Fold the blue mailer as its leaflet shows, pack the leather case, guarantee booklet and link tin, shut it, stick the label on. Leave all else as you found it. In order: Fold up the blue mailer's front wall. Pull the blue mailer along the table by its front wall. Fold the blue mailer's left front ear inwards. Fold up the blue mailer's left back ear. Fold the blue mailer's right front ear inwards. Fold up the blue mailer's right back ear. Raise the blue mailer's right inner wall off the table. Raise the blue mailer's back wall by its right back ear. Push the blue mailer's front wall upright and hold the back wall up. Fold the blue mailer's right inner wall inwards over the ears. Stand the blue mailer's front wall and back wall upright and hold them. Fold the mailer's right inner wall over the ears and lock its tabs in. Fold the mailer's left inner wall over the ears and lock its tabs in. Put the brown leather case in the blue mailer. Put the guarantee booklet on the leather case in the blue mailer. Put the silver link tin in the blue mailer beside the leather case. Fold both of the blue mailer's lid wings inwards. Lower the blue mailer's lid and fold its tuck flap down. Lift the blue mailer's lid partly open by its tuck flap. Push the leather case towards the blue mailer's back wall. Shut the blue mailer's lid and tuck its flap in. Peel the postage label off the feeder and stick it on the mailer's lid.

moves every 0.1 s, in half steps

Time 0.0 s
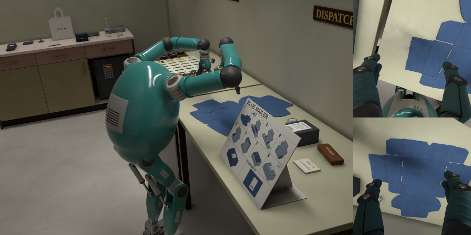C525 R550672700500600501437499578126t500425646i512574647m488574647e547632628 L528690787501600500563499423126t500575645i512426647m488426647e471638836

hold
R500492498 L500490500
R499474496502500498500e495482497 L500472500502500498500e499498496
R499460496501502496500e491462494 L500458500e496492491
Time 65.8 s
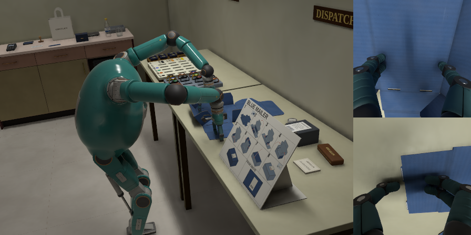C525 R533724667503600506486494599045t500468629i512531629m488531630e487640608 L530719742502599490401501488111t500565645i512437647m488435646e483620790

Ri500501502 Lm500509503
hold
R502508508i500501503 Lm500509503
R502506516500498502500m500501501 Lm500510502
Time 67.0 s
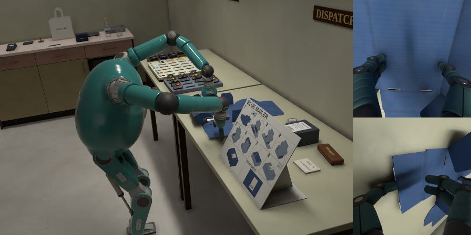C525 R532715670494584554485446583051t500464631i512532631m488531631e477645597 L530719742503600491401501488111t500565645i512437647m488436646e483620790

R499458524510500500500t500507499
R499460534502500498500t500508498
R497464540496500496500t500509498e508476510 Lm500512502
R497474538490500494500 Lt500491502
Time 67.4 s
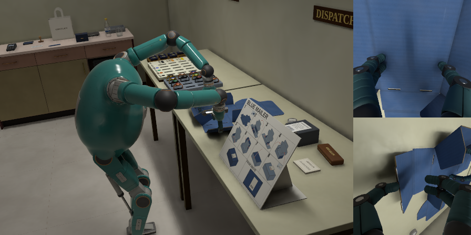C525 R532708674496584554485447583047t500467628i512531631m488531631e476641597 L530719742502600491401501488111t500564645i512437647m488436646e483620790

R502494516480500497500
R506518484470500501500 Lm500513503
R509538466464502501500t500502502
R509556460462502497500t500497501
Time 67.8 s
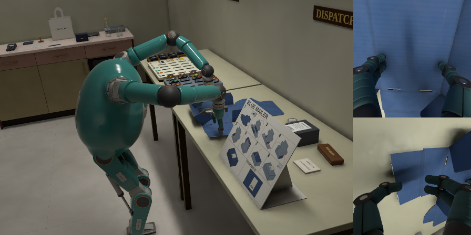C525 R533712670499595532484469594041t500473629i512531631m488531631e480638601 L530719742503599490401501488111t500565645i512437647m488436646e483620790

R507566476462502495500t500495501
R504564498466502495500
R501542520476500497500e533508535 Lt500490503m500514503
R497514532e523500527
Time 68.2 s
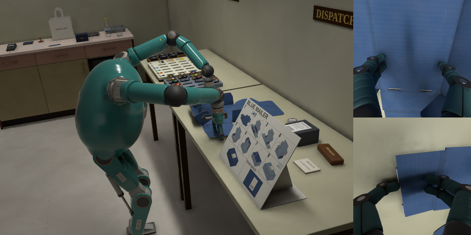C525 R533723670502599511484489598047t500467630i512531630m488531631e486641607 L530719742502599490401501488111t500565646i512437647m488436646e483620790

R497482526506500500500e504490506
R500458518518500502500 Lt500490502
R500448516524498503500t500505499 L496524500
R500448518524498503500t500506499
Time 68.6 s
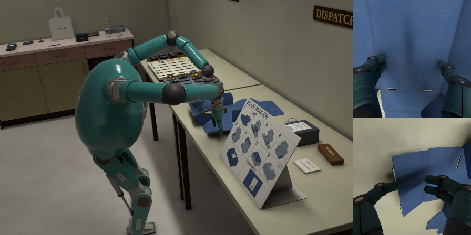C525 R532716673501598521484480597050t500465630i512531630m488531631e484638605 L530719742502600490401501488111t500565646i512437647m488436647e483620790

R499450522524498501500t500506499 Lm500514503
R497452526524498499500
R497456526524498497500 Lt500489501
R497458530526498495500
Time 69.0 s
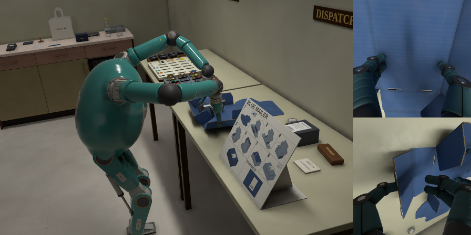C525 R531704679502592539482461591045t500469629i512531630m488531631e480637602 L530719742502599490401501488110t500564646i512437647m488436647e483620790

R497460534526498495500 Lm500515503
R495464538528498495500
R495466542530496497500t500501500
R495468546532494497500
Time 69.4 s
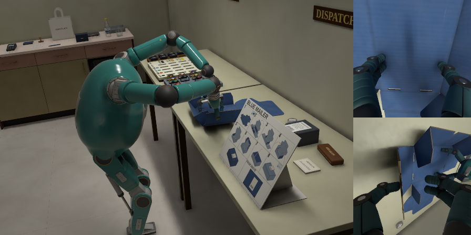C525 R529695688503581558479444580045t500469629i512531630m488531631e477637599 L530719742502600490401501488110t500564645i512437647m488436647e483620790

R495468554528496497500t500499500e502500502
R494472562520498499500e512500510
R494476572e527498527 Lm500516503
R492486580498500500500
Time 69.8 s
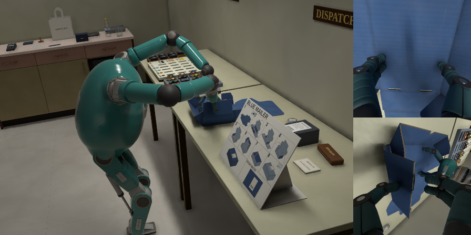C525 R527689699503574567477435572046t500468629i512531630m488531631e480637601 L530719742502600490401501488110t500564645i512437647m488436647e483620790

R492494586492500500500
R492504586488502500500
R494514584488504498500t500500501e548486567 L496524500498502504500t500491502
R494518572488504498500e540484563
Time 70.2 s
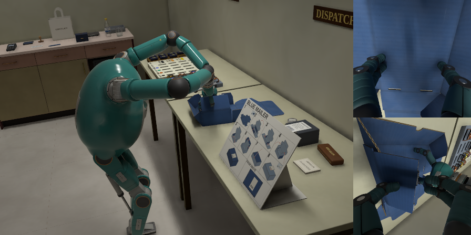C525 R524690719505580560477442578046t500468629i512531630m488531631e490635614 L530719742503599490401501488109t500564645i512437647m488437647e483620790

R502500518488502498500e513478526 Lm500516502
R509476460486502498500e488476490
R514466428484504500500e473474467
R514470424484504500500t500506500i500496500m500496500e471476467
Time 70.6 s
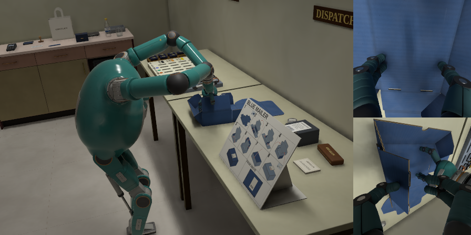C525 R526685711508586551478452585046t500468630i512531630m488531631e489630614 L531719742502599490401501488110t500564645i512437647m488437646e483620790

R526478431482502500500t500502500i500489500m500489500e480480481
R540488441478502501500t500503499i500499501m500499500 Lm500515503
R565502468476502507500t500505498i500498499m500498498
R586514492476502511500t500507498i500499498m500498498
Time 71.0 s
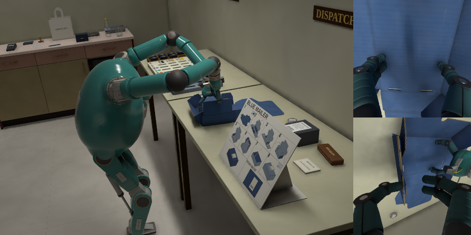C525 R537684701506593536480466592035t500474629i512526630m488526630e489627615 L530719742502599490401501488109t500564646i512437647m488437646e483620790

R598520507476504511500t500506499
R598522511476504509500t500504499i500497499e551510605
R592532514478502509500t500504499i500497500m500497500e547516615
R582544518480502507500t500504499i500497500m500497500e539526619 Lt500491501
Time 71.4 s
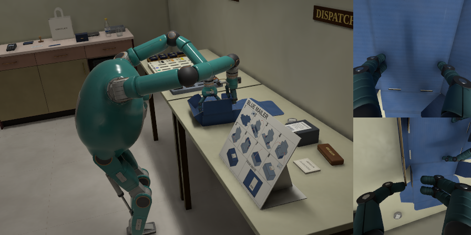C525 R554688703499598522484478596027t500479628i512523629m488523629e500630637 L530719742502599490401501488109t500564646i512437647m488437646e483620790

R563554524482502504500t500504499i500496499m500496499
R545558525484500500500t500504499i500496499m500496499
R528548519488500498500t500498503i500500502m500500502
R518530512t500501501i500498501m500498501 Lt500492502m500515503
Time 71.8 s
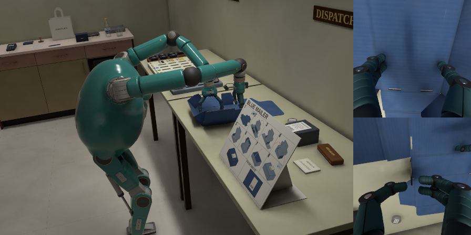C525 R564700708498599511485489598021t500482628i512520629m488519630e504637657 L530719742503599490401501488109t500563645i512437647m488437646e483620790

R510514506498500498500t500496502i500500502m500501502
Ri500500501
R504504500
hold
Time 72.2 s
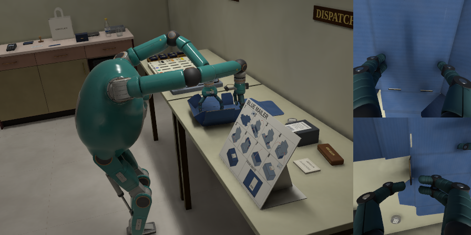C525 R565701708499599510484490598024t500479629i512520631m488519631e504638659 L530719742503599490401501488109t500564645i512437647m488437647e483620790

Lt500493502
hold
R502502500 Lm500514504
R502512500500500502500 Lm500514503
R506534502500500504500
R508552502500500506500 Lt500493501
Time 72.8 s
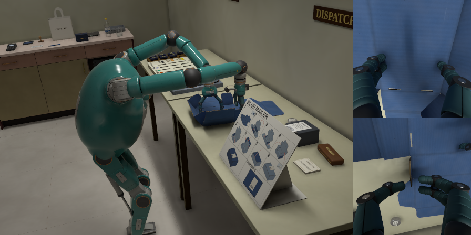C525 R565704708497599510485490598024t500479629i512520631m488520631e505641660 L531719742503599490401502488109t500563646i512437647m488438647e483620790

R506556502 Lm500513502
R506546500498500504500
R504524500 Lt500493501
R502508502
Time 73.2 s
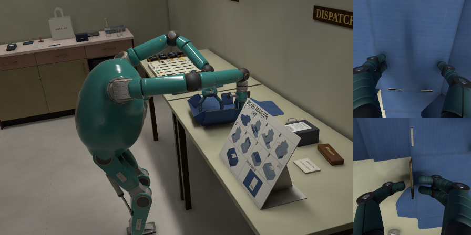C525 R566713709494599509485490598024t500479629i512520631m488520631e505647665 L531719742503599490401502488109t500564646i512437647m488438647e483620790

Rt500504500i500497500m500496500
Rt500506500i500495500m500495500
Ri500495500m500495500 Lt500494501m500512502
Rt500504500i500495500m500495500
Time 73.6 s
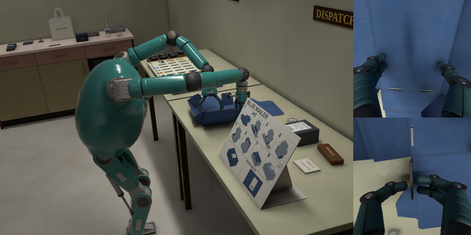C525 R566713709495599509485490598015t500484629i512516631m488515631e505647665 L531719742503599490401502488109t500564645i512437647m488438647e483620790

Ri500495500m500495500
Rt500503500i500495500m500495500 Lt500494502
Rt500503500i500495500m500495500
Rt500504500i500495500m500495500
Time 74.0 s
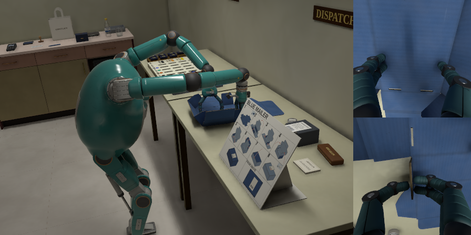C525 R566713709495599509485490598006t500487630i512510631m488510631e505647665 L531719742503599490401501488109t500564646i512437647m488438647e483620790

Rt500504500i500495500m500495500 Lm500511503
Rt500504500i500495500m500496500
Rt500501499i500499499m500498499
Rt500505495i500496496m500495496 Lt500495501
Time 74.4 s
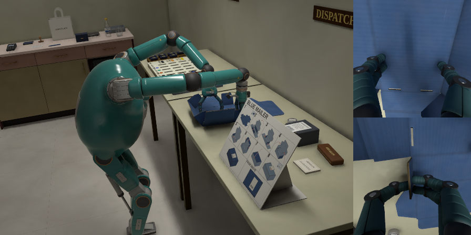C525 R566713709495599509485490598000t500489630i512507631m488506631e505647665 L531719742503599490401501488109t500564646i512437647m488438647e483620790

Rt500510492i500492494m500492494
Rt500511492i500491494m500491494 Lm500511502
R502500500t500511493i500491495m500490494 Lt500496501
R494490500 Lm500510502
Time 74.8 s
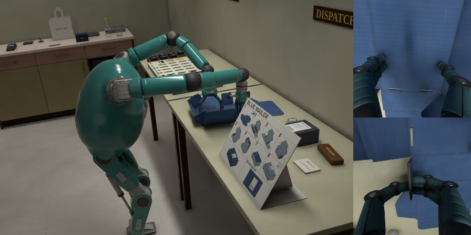C525 R566713709495599509485490598000t500491628i512506630m488506630e505647665 L531719742503599490401502488109t500564646i512437647m488438647e483620790

R482480498498500500500
R472478497496502500500
R470480497496502498500e499466460
R470484499498500490500t500512492i500490494m500489494e497462450 Lm500509502
